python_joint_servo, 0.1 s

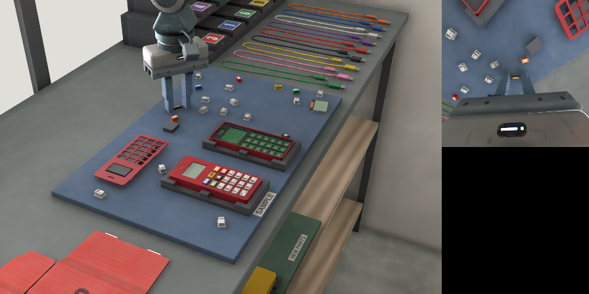R joints 7 58 13 61 -13 61 47, 726 0 25, 0 0 -100, 65 76 0, 25. Torso joints 482. Camera 302 816 556, 31 -76 -57, -92 -38 0
arm.servo_j([0.116, 1.015, 0.235, 1.073, -0.226, 1.072, 0.824])
arm.gripper.move(0.025)
torso.move(0.482)

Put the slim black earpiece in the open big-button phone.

arm.servo_j([0.116, 1.014, 0.235, 1.072, -0.226, 1.074, 0.823])
arm.gripper.move(0.014)
